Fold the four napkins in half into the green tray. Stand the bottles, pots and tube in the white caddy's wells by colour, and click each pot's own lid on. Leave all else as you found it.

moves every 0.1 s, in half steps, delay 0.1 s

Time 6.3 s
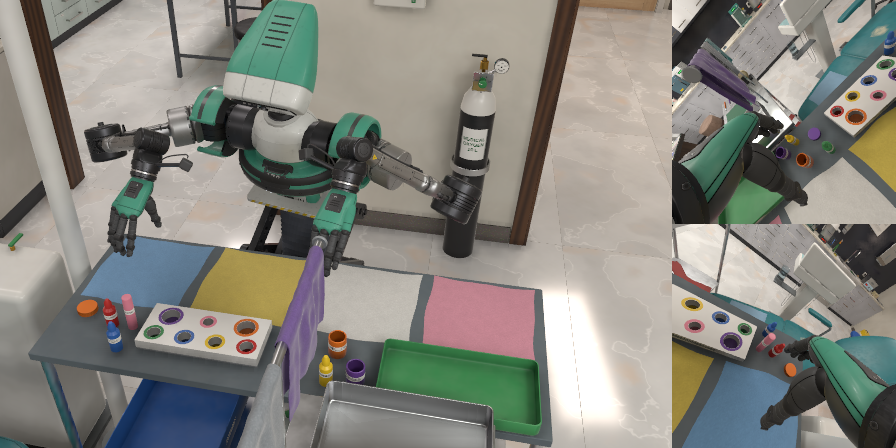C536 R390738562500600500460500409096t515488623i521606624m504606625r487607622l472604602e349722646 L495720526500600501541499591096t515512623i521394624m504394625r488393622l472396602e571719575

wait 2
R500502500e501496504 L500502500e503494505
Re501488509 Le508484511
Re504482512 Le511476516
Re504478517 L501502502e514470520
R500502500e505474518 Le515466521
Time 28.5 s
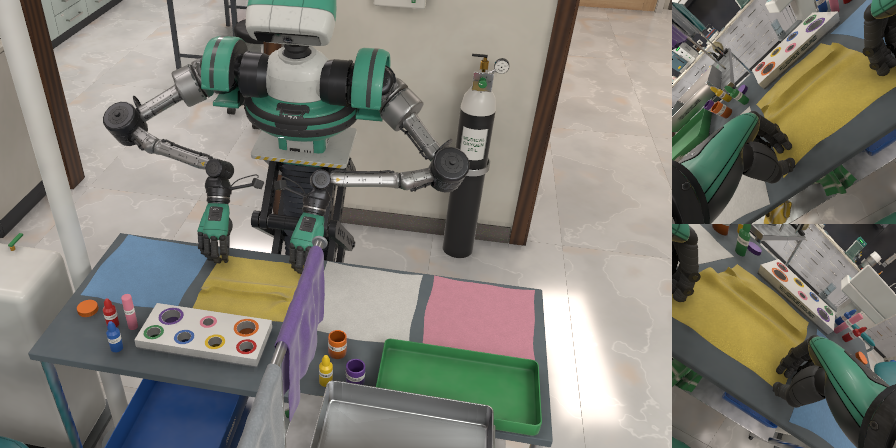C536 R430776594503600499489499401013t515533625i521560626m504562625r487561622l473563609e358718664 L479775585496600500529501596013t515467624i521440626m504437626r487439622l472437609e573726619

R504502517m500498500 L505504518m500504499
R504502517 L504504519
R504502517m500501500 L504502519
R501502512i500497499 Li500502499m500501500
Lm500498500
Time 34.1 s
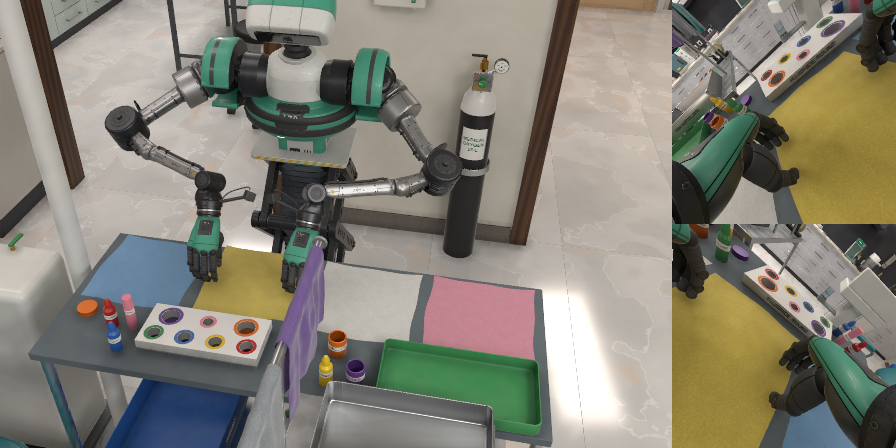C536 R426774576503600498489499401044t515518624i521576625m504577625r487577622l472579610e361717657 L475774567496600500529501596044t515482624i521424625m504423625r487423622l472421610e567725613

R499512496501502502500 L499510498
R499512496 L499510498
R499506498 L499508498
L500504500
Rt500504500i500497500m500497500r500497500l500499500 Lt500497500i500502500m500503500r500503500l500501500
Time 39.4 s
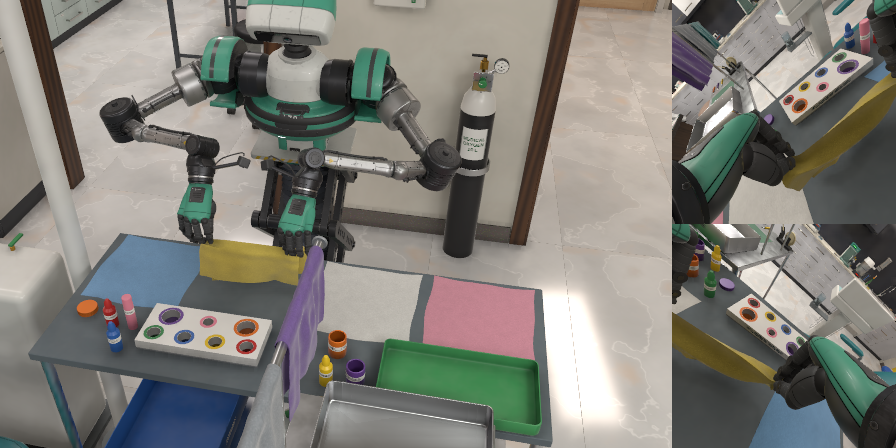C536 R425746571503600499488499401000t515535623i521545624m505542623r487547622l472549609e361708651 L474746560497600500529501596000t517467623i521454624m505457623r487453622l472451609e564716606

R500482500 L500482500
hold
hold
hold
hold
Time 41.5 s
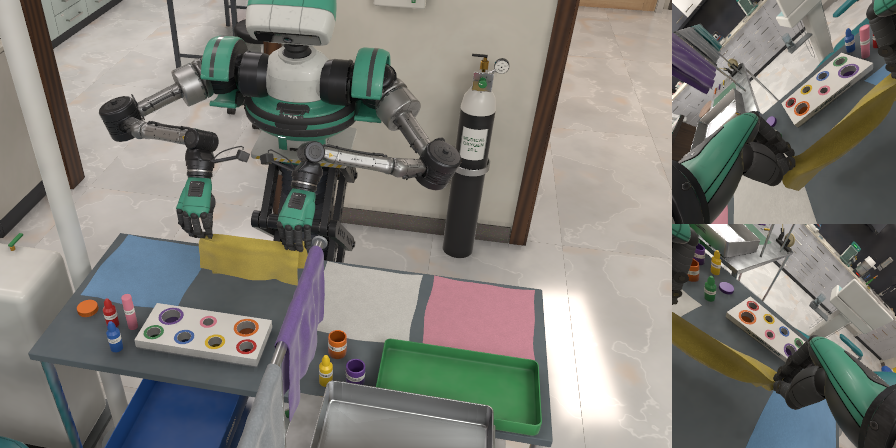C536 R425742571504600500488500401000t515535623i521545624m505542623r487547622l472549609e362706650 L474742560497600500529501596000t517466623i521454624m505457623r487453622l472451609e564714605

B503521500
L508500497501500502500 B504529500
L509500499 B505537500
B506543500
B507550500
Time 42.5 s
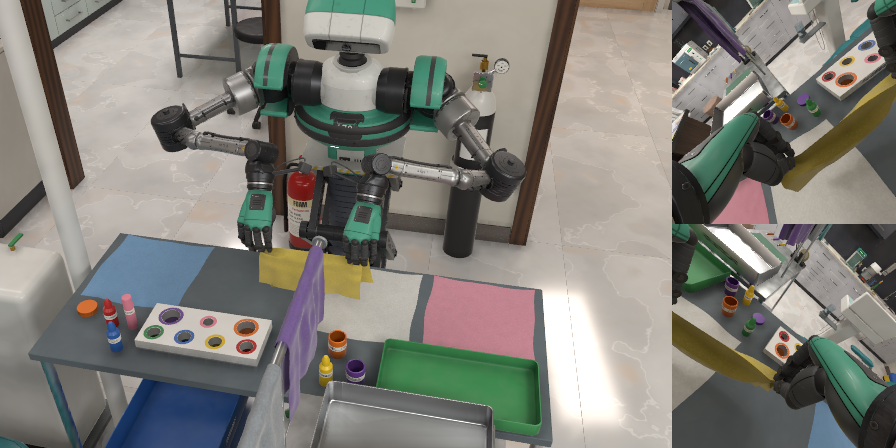C536 R465742556504600500488500401000t515535623i521545624m505542623r487547622l472549609e401707636 L514742546497600501529500596000t517466623i521454624m505457623r487453622l472451609e603714591

B510571500
B510571500
B510571500
B510569500
B509566500
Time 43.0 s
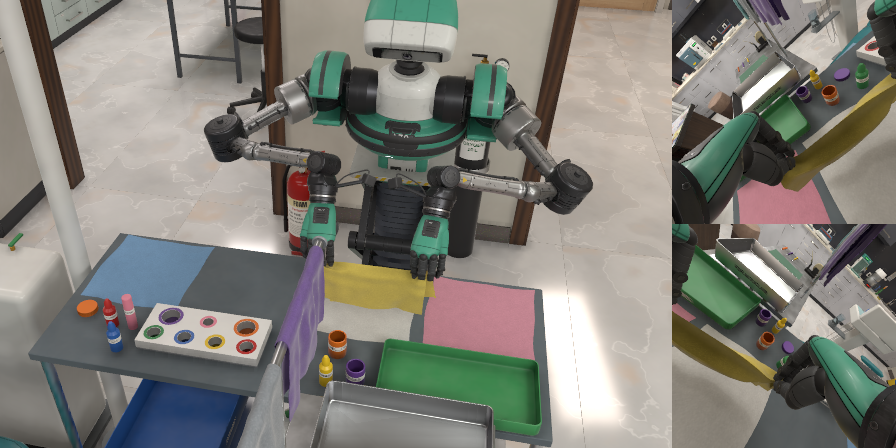C536 R500742543504600500488500401000t515535623i521545624m505542623r487547622l472549609e437707623 L549742533496600501529500596000t517466623i521454624m505457623r487453622l472451609e639714578

B508563501
B508559500
B508553500
B507546500
B505540500
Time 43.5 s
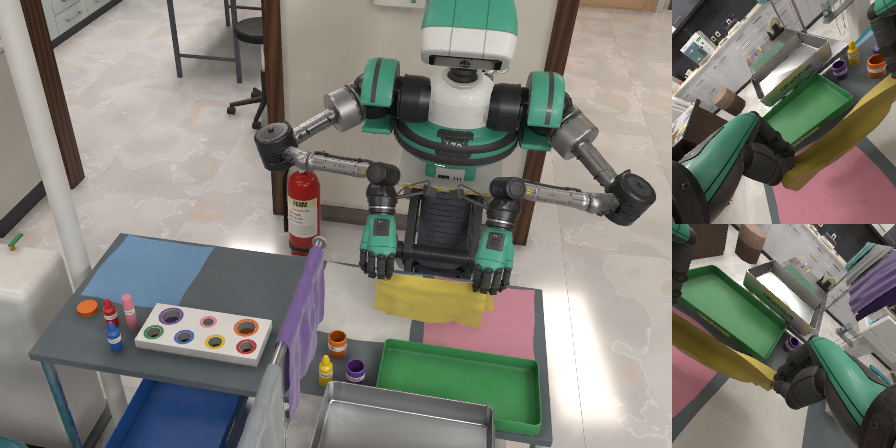C536 R531742532503600500488500401000t515535623i521545624m505542623r487547622l472549609e467706612 L580742522496600501529501596000t517466623i521454624m505457623r487453622l472451609e669714567

B504533500
B504525500
B503517500
B501509500
hold
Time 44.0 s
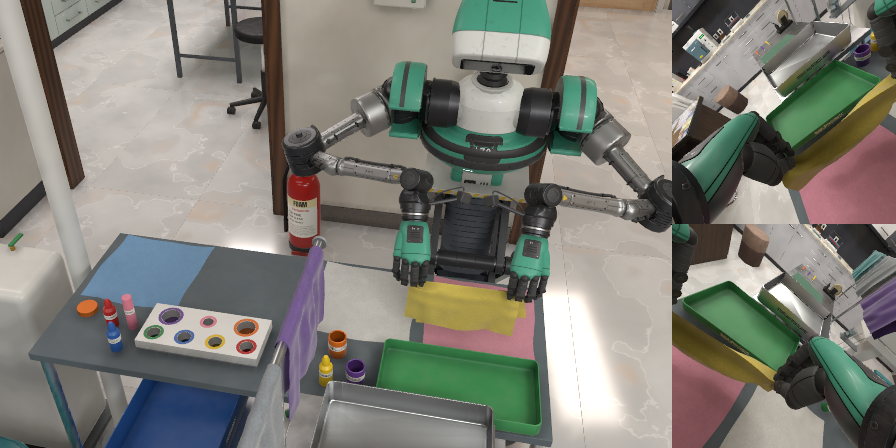C536 R547742527503600500488500401000t515535623i521545624m505542623r487547622l472549609e482706607 L596742517496600501529501596000t517466623i521454624m505457623r487453622l472451609e685714562

hold
hold
hold
hold
hold
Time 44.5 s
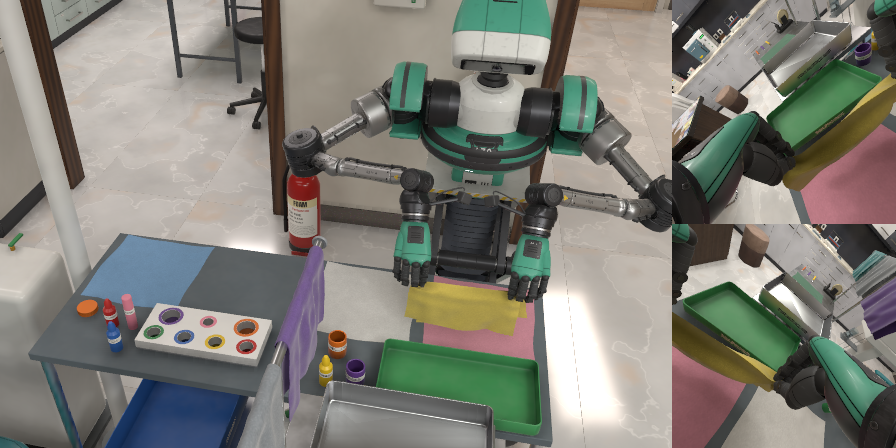C536 R546742527504600500488500401000t515535623i521545624m505542623r487547622l472549609e483706607 L595742517497600501529501596000t517466623i521454624m505457623r487453622l472451609e685714562

hold
hold
hold
hold
hold
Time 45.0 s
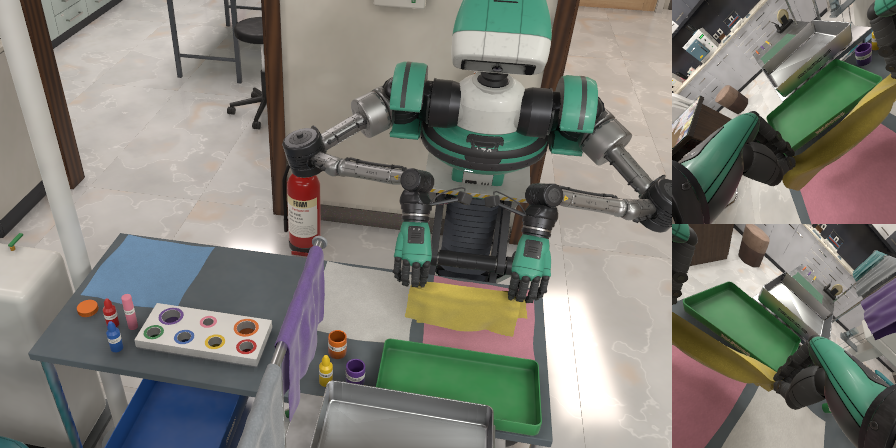C536 R547742527504600500488500401000t515535623i521545624m505542623r487547622l472549609e483706606 L595742517496600501529501596000t517466623i521454624m505457623r487453622l472451609e685714562

hold
hold
hold
hold
hold
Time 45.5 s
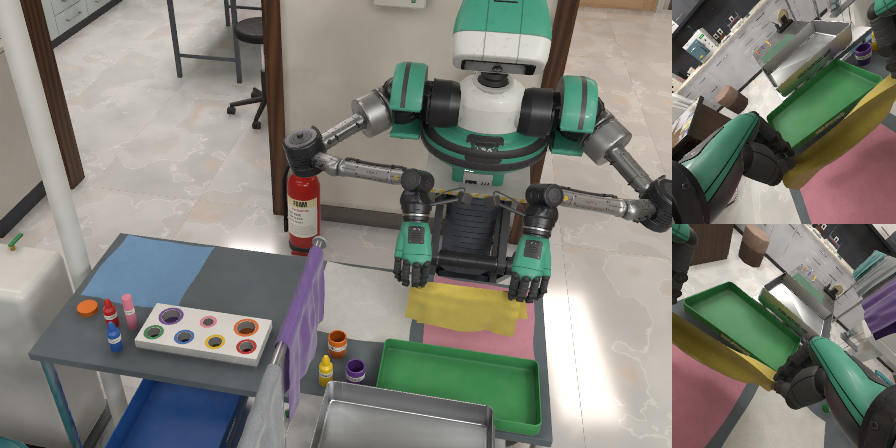C536 R547742527504600500488500401000t515535623i521545624m505542623r487547622l472549609e483706606 L596742517496600501529500596000t517466623i521454624m505457623r487453622l472451609e685714562

hold
hold
hold
R500500493 L500500493
R499500484 L499500484
R497500478 L497500478
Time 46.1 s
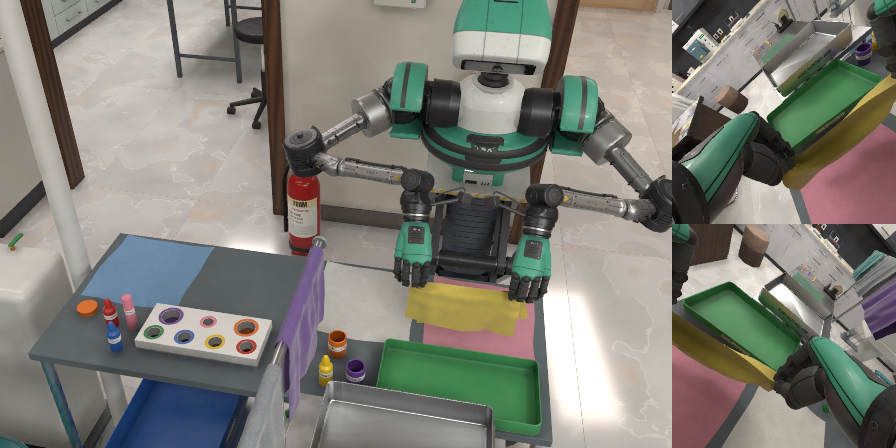C536 R547742526504600500488500401000t515535623i521545624m505542623r487547622l472549609e483707606 L596742516496600501529500596000t517466623i521454624m505457623r487453622l472451609e685714561

R496502476 L496502476
R496502473 L496502473
R495502472 L497502471500500500500
R494504470 L495504469
R494506467 L496506466
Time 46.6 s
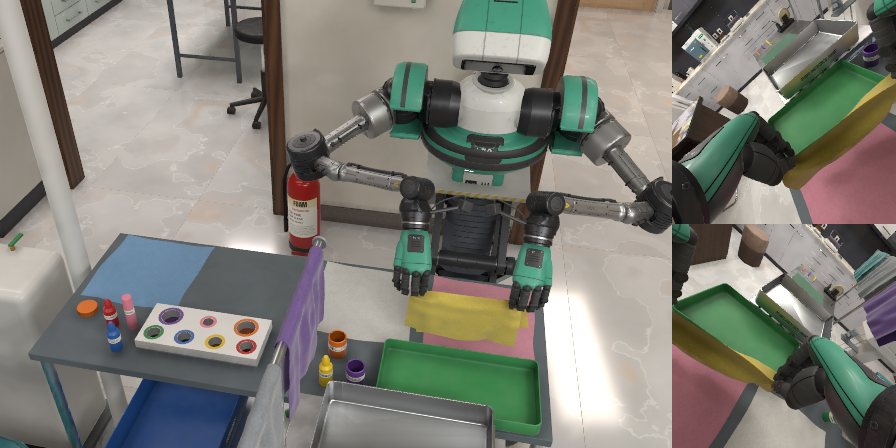C536 R546743521504600500488501401000t515535623i521545624m505542623r487547622l472549609e485707603 L595743510497600501529500596000t517466623i521454624m505457623r487453622l472451609e682714560

R493508466 L495508465
R494508463 L495510465
R492510461 L495512465
R492512461 L494512463
R491516462 L492514461
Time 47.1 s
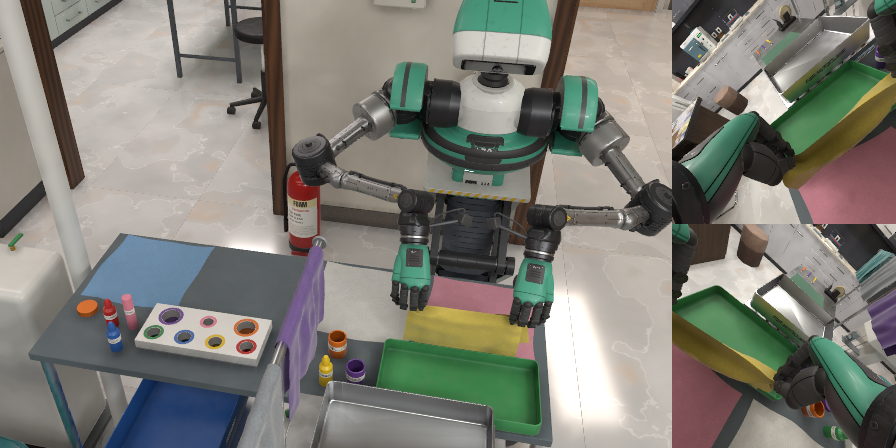C536 R544745510504600500488501401000t515535623i521545624m505542623r487547622l472549609e489708599 L593745500497600501529500596000t517466623i521454624m505457623r487453622l472451609e678715558

R491518462 L491518460
R491522462 L492522461
R491522462e516500484 L492522461
R491524462 L492524461
R491524462 L492524464
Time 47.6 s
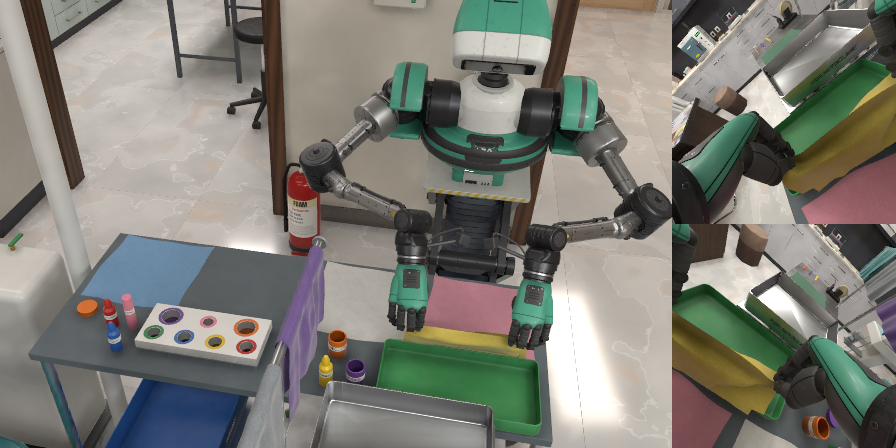C536 R542751500504600501488501401000t515535623i521545624m505542623r487547622l472549609e494709594 L591750490497600501529500596000t517466623i521453624m505457623r487453622l472451609e672716557

R492528464 L493526466
R491528467 L493526466
R493528469 L494528467
R492528471498500501500 L494528470e478498493
R493528473 L495530472
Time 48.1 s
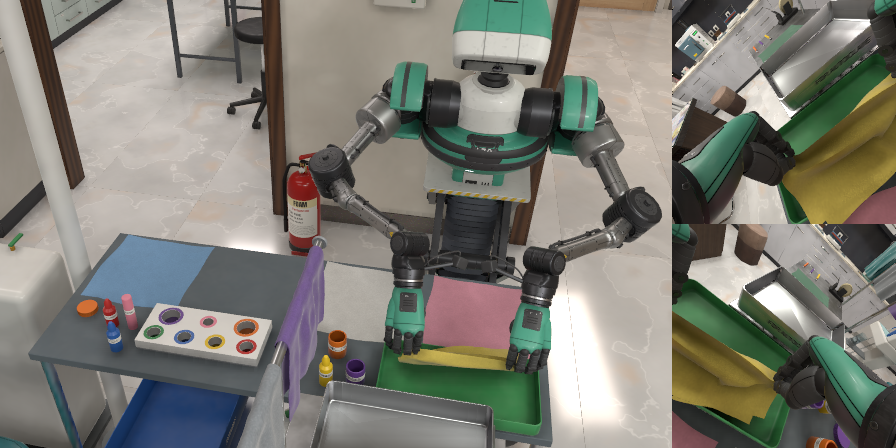C536 R540758491504600500488501401000t515535623i521545624m505542623r487547622l472549609e499711590 L589758481496600501529500596000t517466623i521453624m505457623r487453622l472451609e666717555

R494530475 L496528473
R494528477 L497530478500500500500
R495526479 L496528481
R495526482 L496526483
R496524483 L499524484
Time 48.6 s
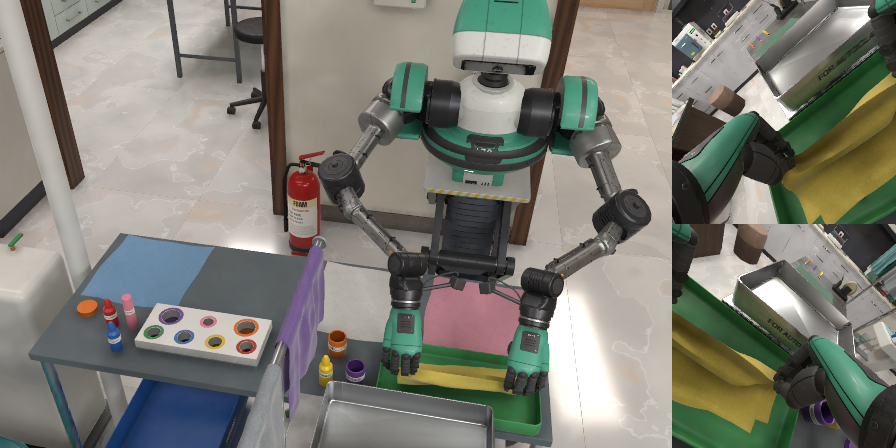C536 R539765484503600500488501401000t515535623i521545624m505542623r487547622l472549609e505713586 L587765474496600501529500596000t517466623i521453624m505457623r487453622l472451609e659717554

R497522485 L497524485
R496520488 L498522487
R498518490 L498518490
R497516492 L499514491
L499508496
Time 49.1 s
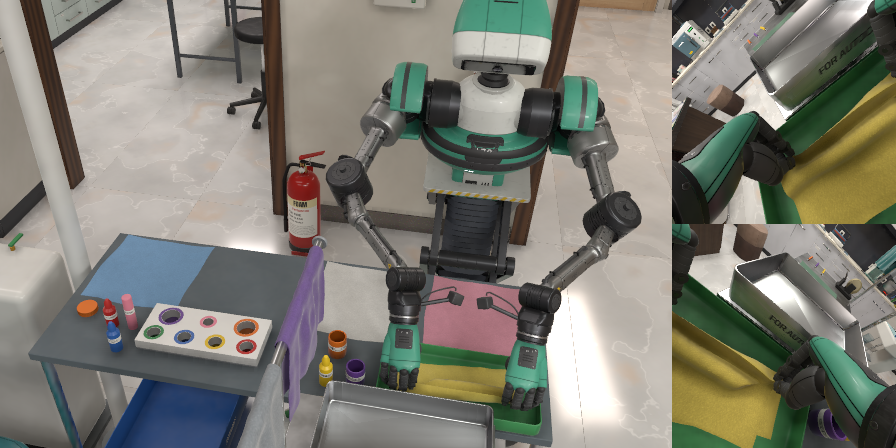C536 R538771480503600500488500401000t515535623i521545624m505542623r487547622l472549609e510715584 L587771470497600501529500596000t517466623i521453624m505457623r487453622l472451609e655718554

R499502498
hold
hold
R500500500496500501500 L502500499496500501500
R499500498491500501500 L500500497491500501500
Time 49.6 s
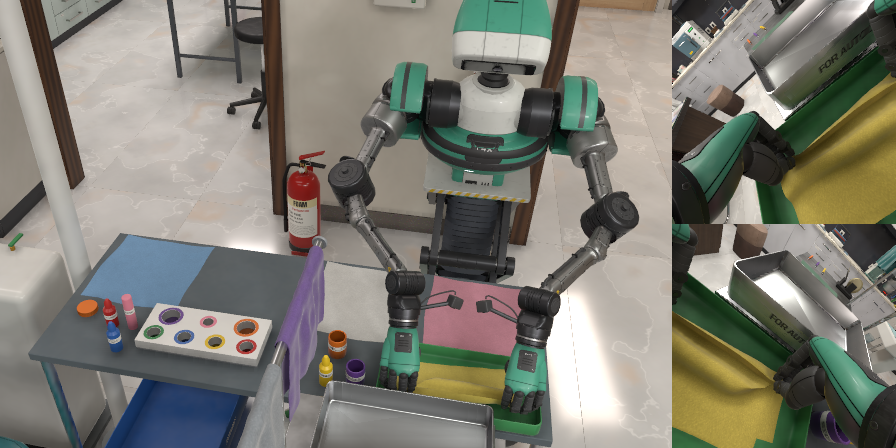C536 R538773479503600499488500401000t515535623i521545624m505542623r487547622l472549609e511715584 L586773469496600501529500596000t517466623i521453624m505457623r487453622l472451609e654719554

R498500497487500502500 L500500497488500504500
R497498495484500501500 L499498498485500506500
R497500495481500501500e483504514 L500500497482500505500
R497500495480500502500 L500500497482500505500
R497500495480500502500 L500500497480500507500
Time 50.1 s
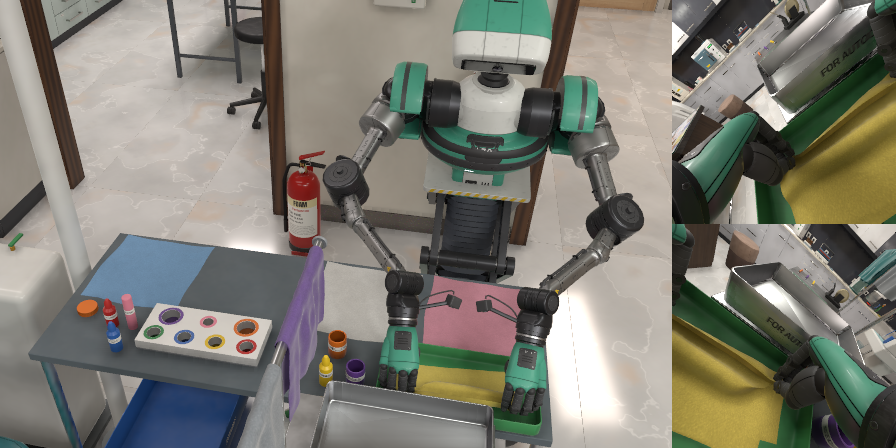C536 R537773478502599486488486402000t515535623i521545624m505542623r487547622l472549609e507717587 L586773468493599488528514595000t517466623i521453624m505457623r487453622l472451609e658721556

R497502495481500504500 L499502498480500507500
R495500493481500504500 L499500496482500505500
R495500493482500503500t506539478 L499500496483500504500
R498502497486500500500 L500500497485500503500
R499500498488500501500 L500500500490502502500
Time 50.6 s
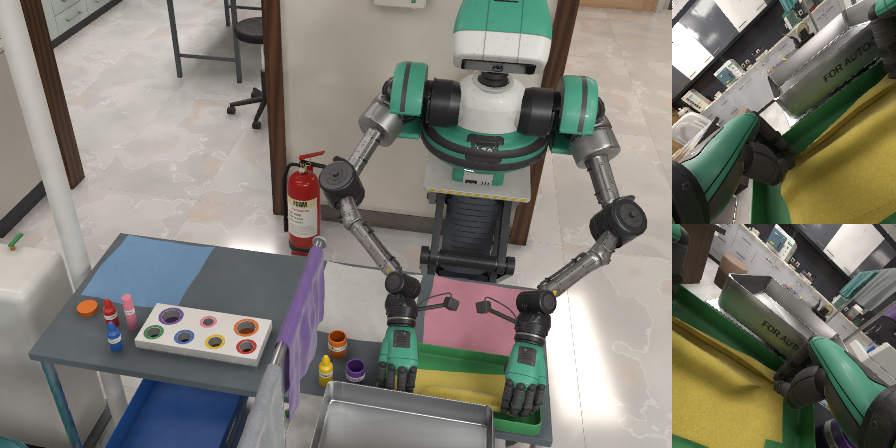C536 R536773475500595470489470405000t515535623i521545624m505542623r487547622l472549609e505720590 L586773467488595472527530591000t517466623i521453624m505457623r487453622l472451609e662725559

L500498500494502502500
hold
hold
R500498503t506539479 L500500497t504461480i496523487
R502498506t504532485i498486492m500497497r500502500l500502500 L500498497t503467486i497516492m500504497r500498500l500498500
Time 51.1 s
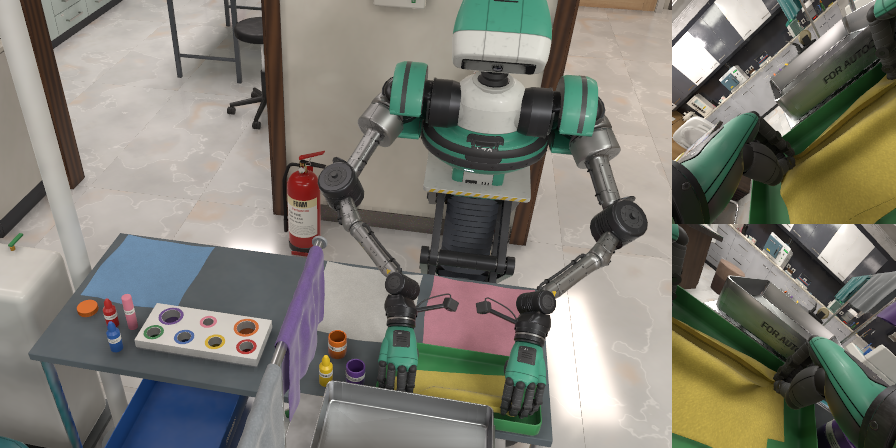C536 R536773475499594466489466407000t515535623i521545624m505542623r487547622l472549609e504722591 L585773466487594468528534590000t517466623i521453624m505457623r487453622l472451609e663727560

R500496507t501513496i500503499m499509501r500508500l499509501 Lt500486496i499496500m500491500r500492500l499492501
R499494506t500505501i500508501m499511502l500506500 L501494502t498494501i499494501m500490502r500493500l500494500
R500492503t500497502i500513501m500516503r501508500l500508500 L501492502t498503501i499487501m500485502r501492500l500491500
R501492502t500496502i499508500m500511502r500505500 L501492502t498503501i500494499m500492501r500496500l501496500
R501488502t500491501i500510500m500509500r500508500l501507500 L500488503t499508501i500492499m500491501r500492500l500493500
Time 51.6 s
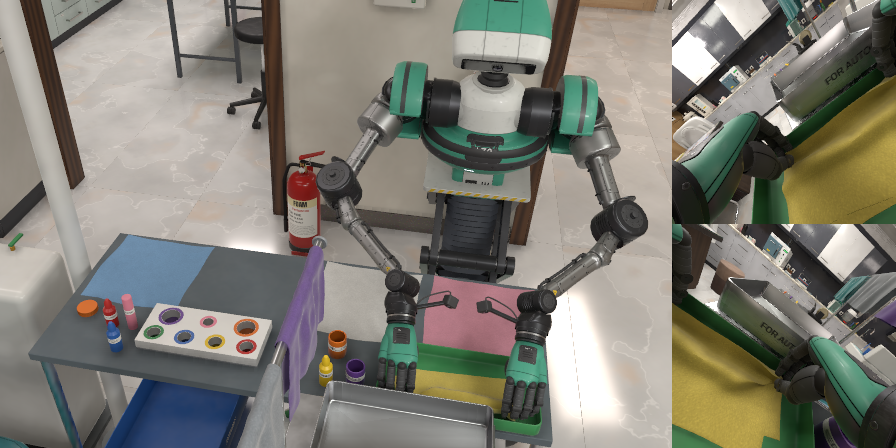C536 R536772476499594466489466407006t515537624i521557625m504558625r488556621l472558609e503722592 L586771466487594468528534590006t515463624i521442626m504443625r488444622l472442609e663726559

R502484503t500497500i500502500m500501500r500504500l500503500 L501484504t500502500i500499499m500498500r500497500l500497500
R502474503t500494500i500505501m500505500r500507500l500507500 L501474504t500506500i500495500m500494500r500493500l500493500e511488495
R502466506502500499500t500498500i500501500m500502500r500503500l500504500 L502466506503498500500t501502500i500499501m500498500r500498500l500497500e510482490
R501460512515500497500t500493500i500506500m500507500r500507500l500508500 L502460510515498497500t500507500i500494500m500493500r500493500l500493500
R505458521529500497500t500498500i500501500m500501500r500501500l500502500 L504458519528500490500t500503500i500498500m500498500r500498500l500498500
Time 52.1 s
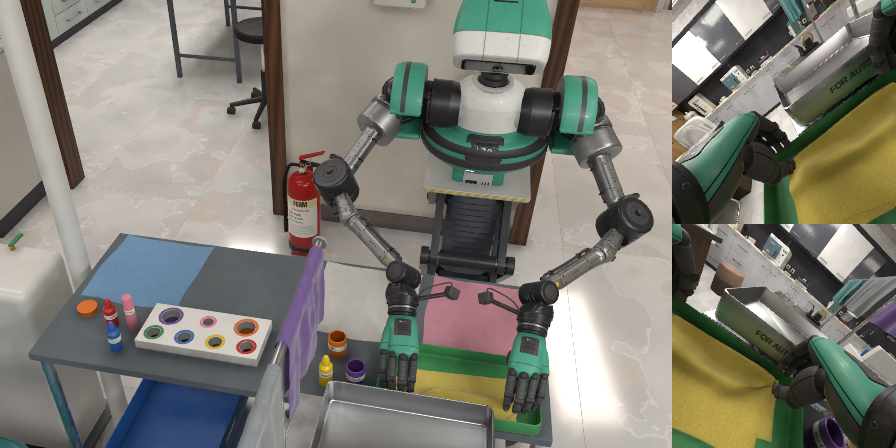C536 R536766478500595467488468406020t515530625i521564625m504565625r487565621l472567609e501720592 L586766467487595470527533591018t515470625i521436626m504436625r488436622l472434609e665724558

R510464535534498496500t500495500i500505500m500504500r500505500l500505500 L505462535534502489500t500506500i500495500m500495500r500494500l500494500
R514474548534498496500i500503500m500503500e487468495 L507472549532500490500
R512486555520500498500e479480508 L512486555520500493500
R511494554 L512494555
R508500536 L508500536503500500500
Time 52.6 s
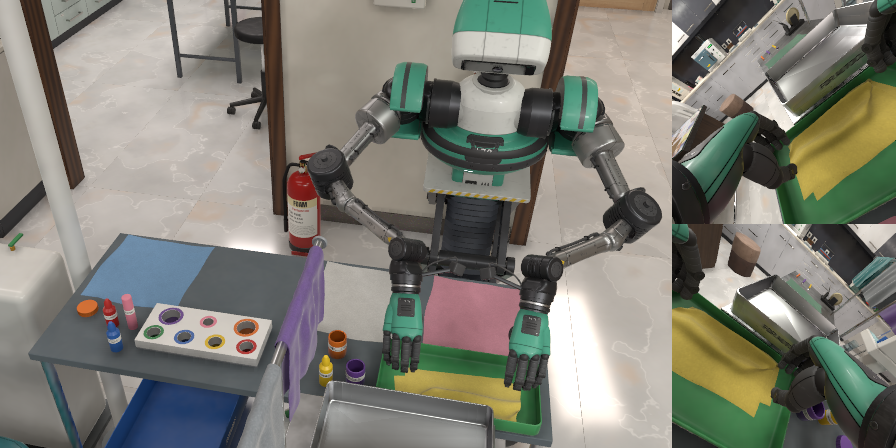C536 R539759489502599490488490401031t515524625i521570625m504570625r487570621l472572609e498712591 L588759479494600492529509595031t515476624i521431626m504430625r487429622l472428609e667718556

R505500514502500499500
L500500500
hold
hold
hold
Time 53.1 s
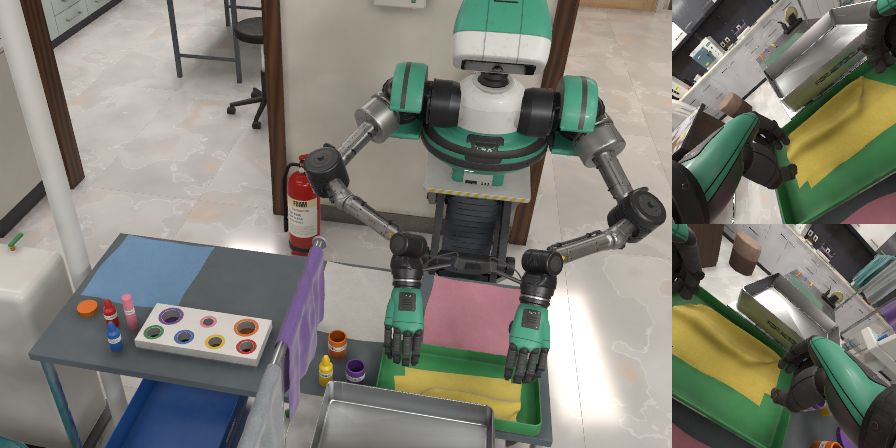C536 R540759492503600491488491401031t515524625i521570625m504570625r487571621l472573609e496713594 L589759482494600493529509595031t515476624i521430626m504430625r487429622l472427609e670719557

hold
R501498502
R500498500
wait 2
L501498502
R501498502500496500500i500499500m500499500r500499500l500499500 L503498500500502500500r500501500l500501500
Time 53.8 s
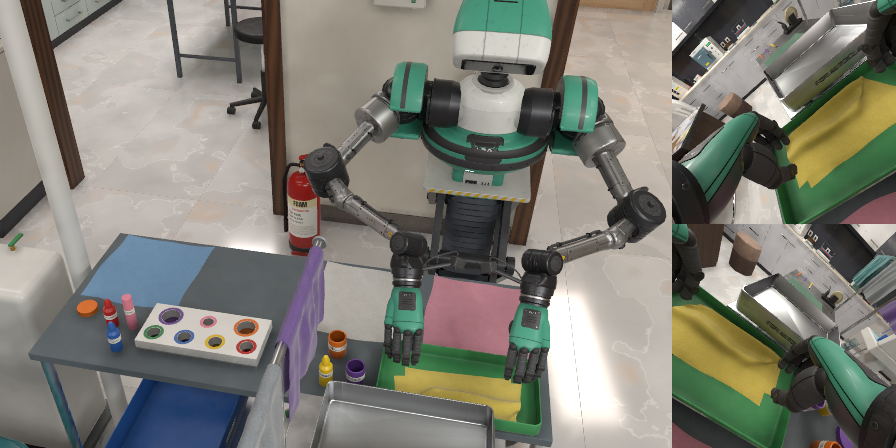C536 R540759492503600491488491401031t515524625i521570625m504570625r487571621l472573609e496712594 L589759482494600493529509595031t515476624i521430626m504430625r487429622l472427609e670719557

R504500502503492500500 L504500499502508499500
R504500502504488502500t500501500i500499500m500499500r500499500 L506500501503514498500t500499500i500501500m500501500r500501500
R504502502504484502500r500499500l500499500 L508500501502516496500r500501500
R504504502504480502500t501504499i500498499m500499499r500499500l500498500 L510504500502518496500t500497500i500502500r500502500l500502500
R507506503504480499500t500501500i500499500m500499500r500499500 L510506500503520498500t501492498i500504499m500502499
